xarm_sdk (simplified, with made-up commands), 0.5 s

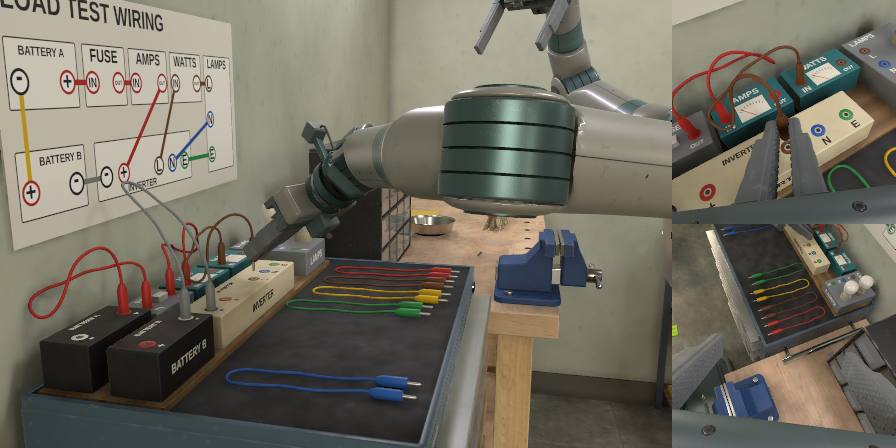R 391 -315 428, 33 55 -76, 86 -51 0, 128. L 746 172 105, 74 -33 -59, -41 -91 0, 11. Base. Camera 362 1097 344, 26 -94 -20, -96 -27 -1
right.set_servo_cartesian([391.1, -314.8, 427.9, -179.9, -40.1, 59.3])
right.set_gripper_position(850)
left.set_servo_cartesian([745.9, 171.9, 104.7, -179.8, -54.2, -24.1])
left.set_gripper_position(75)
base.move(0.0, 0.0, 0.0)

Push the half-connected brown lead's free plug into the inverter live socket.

right.set_servo_cartesian([391.0, -314.7, 427.9, -179.9, -40.1, 59.3])
left.set_servo_cartesian([746.2, 171.8, 96.0, -179.9, -54.1, -24.0])
left.set_gripper_position(3)
